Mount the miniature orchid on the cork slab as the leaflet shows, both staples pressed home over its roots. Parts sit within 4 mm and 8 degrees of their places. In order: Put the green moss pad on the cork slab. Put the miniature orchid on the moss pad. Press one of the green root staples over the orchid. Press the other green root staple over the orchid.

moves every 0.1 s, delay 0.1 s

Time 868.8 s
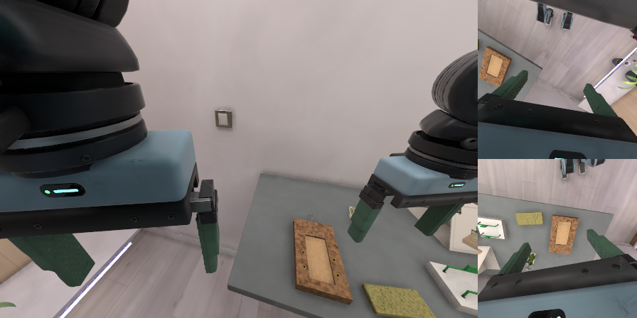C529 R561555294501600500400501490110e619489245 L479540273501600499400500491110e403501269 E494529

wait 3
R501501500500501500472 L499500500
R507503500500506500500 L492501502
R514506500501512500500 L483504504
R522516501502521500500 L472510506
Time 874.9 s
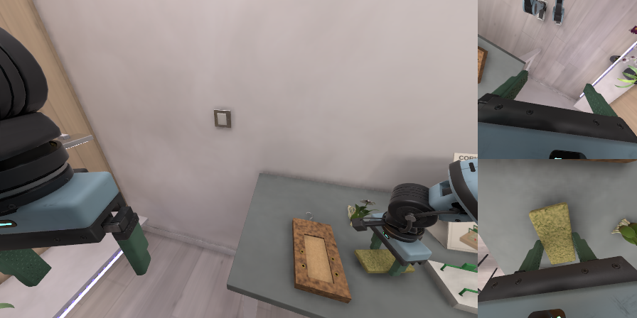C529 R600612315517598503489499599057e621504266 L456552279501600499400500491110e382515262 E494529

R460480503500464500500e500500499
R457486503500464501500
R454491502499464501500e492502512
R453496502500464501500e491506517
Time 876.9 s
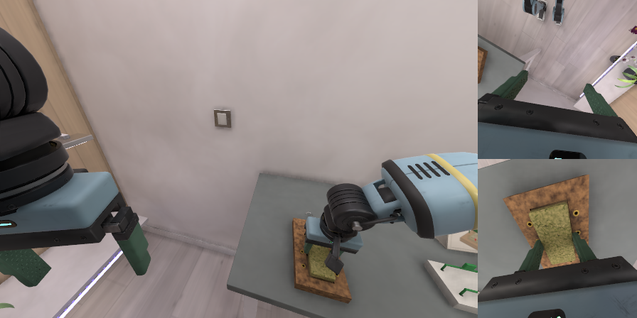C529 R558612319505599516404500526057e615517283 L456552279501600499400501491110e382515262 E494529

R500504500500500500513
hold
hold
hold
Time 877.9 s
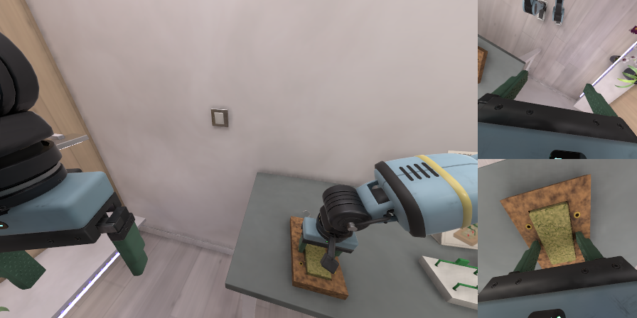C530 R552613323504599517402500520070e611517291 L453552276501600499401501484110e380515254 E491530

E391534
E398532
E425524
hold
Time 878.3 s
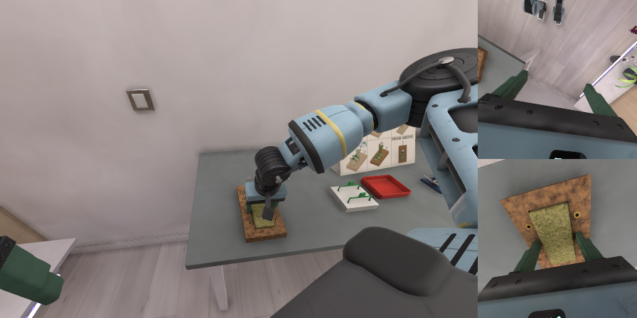C538 R508610337496599517403500477070e575515332 L438549252501600500417501444110e381512202 E466538

hold
hold
hold
hold
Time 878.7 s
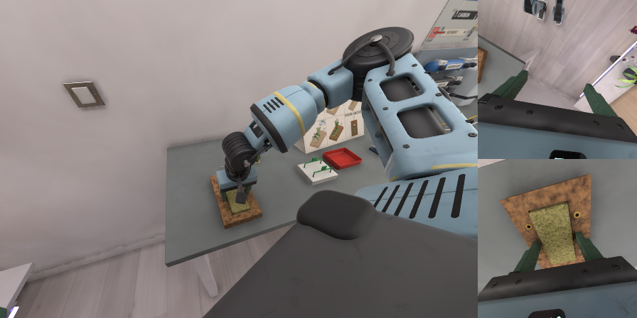C540 R498610337495599516405500467070e564514340 L436548246501600500423501436110e384511191 E460540

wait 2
R498496503500505499500
R497491507499512499500
R496486513499522500500
R496482519499530500494
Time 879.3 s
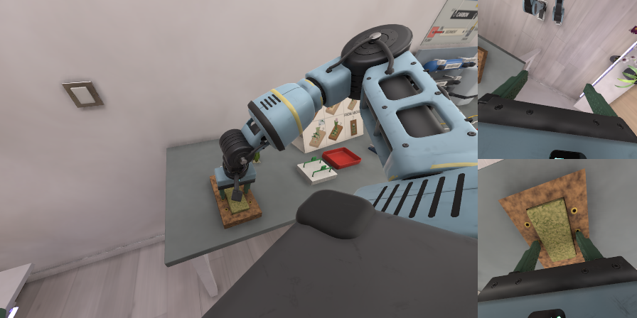C540 R497607339497599516402501479070e563512339 L436548246501600500423501436110e384511191 E460540

R496480524498534500500
R497481526498535500500
R499483528498536500500e498500500
R500486530498536500500e501509504
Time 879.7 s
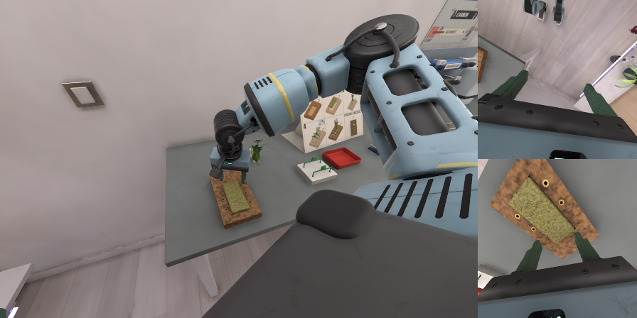C540 R495599349504599513404500530064e562510338 L436548246501600500423501436110e384511191 E460540

R502489531498536501500e501509504
R503490532499536501500e497504502
R504492531499536501500e496502501
R505494532499537501500e495504502
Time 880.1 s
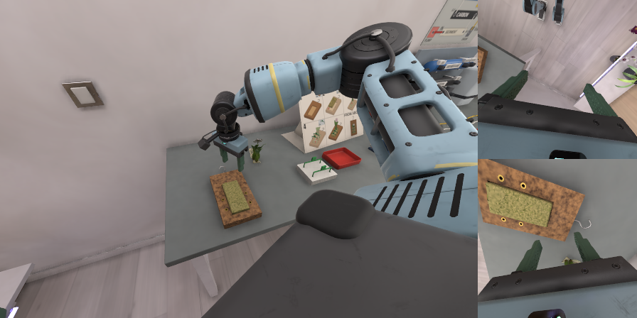C540 R496594363508599507433501575064e561513339 L436548246501600500423500436110e384511191 E460540

R506497532500536501500
R507499532500535501500
R507500533500536502500
R508501532500536502500
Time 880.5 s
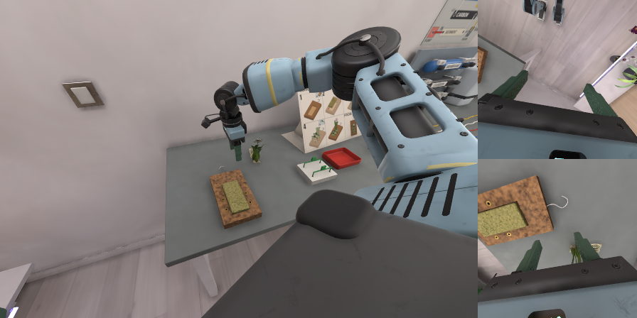C540 R499593376508600501482501598064e558515340 L436548246501600500423501436110e384511191 E460540

R510503532501536502500
R511505531501536502500
R512507530501536501500
R513508530501536501500e494515505
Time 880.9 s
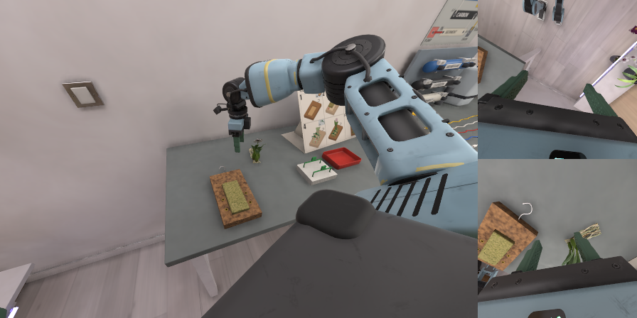C540 R503594390505600498535500593064e555519342 L436548246501600500423501436110e384511191 E460540

R513511529501536502500
R516514527501536502500
R517516523502536501500
R518518518502535500500
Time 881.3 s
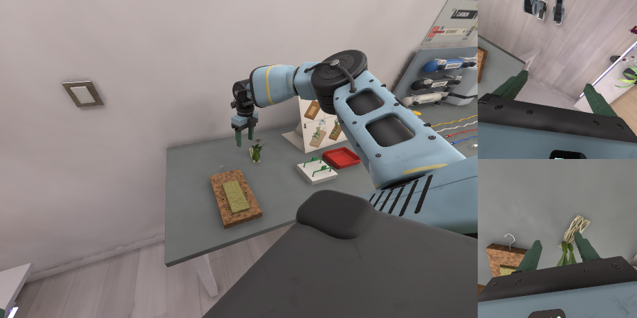C540 R510599401501600497579501562064e554525343 L436548246501600500423501436110e384511191 E460540

R519520512502534500500
R517520506502530501500
R513515501501522501500
R508510498501514500500
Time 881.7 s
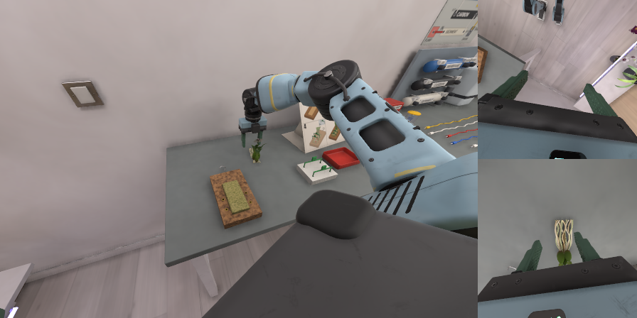C540 R517607405500600499598500519064e556528344 L436548246501600500423501436110e384511191 E460540

R503504498
R501501499500502500500
R500500500500500500500
hold
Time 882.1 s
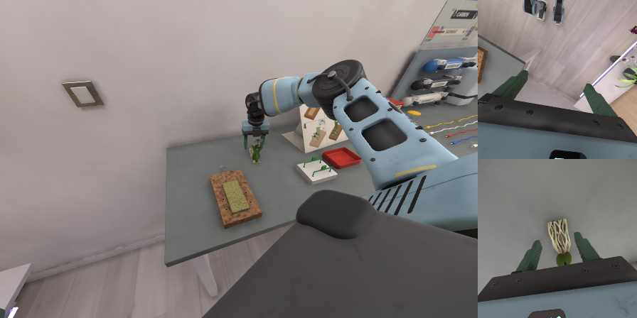C540 R519609405500600500599500510064e558527344 L436548246501600500423501436110e384511191 E460540

R500502500
R501509501500501500500
R503517501500502500494
R503518500
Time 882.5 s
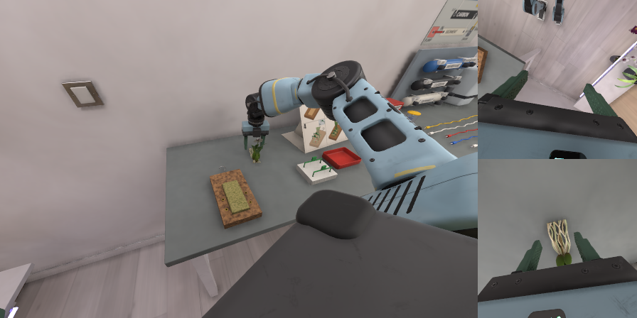C540 R519612405500600500600500510064e557529344 L436548246501600500423501436110e384511191 E460540

R501514500
hold
hold
R500500500
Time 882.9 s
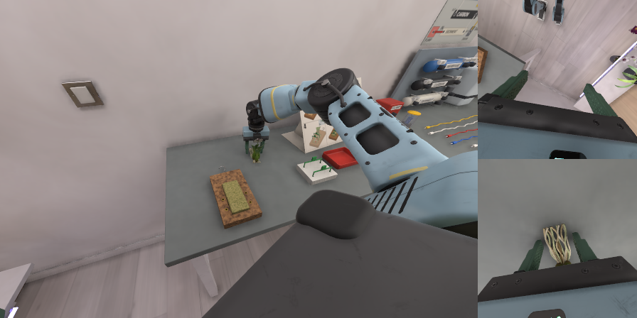C540 R519616405500600500600500509058e556531345 L436548246501600500423501436110e384511191 E460540

R500501500500500500477
hold
hold
hold
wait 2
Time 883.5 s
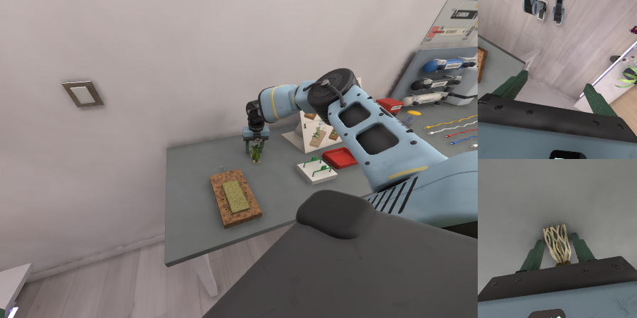C540 R519616405500600500600500509041e556531345 L436548246501600500423501436110e384511191 E460540

hold
hold
hold
R500500500500500500490
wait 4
R501496497500494500504
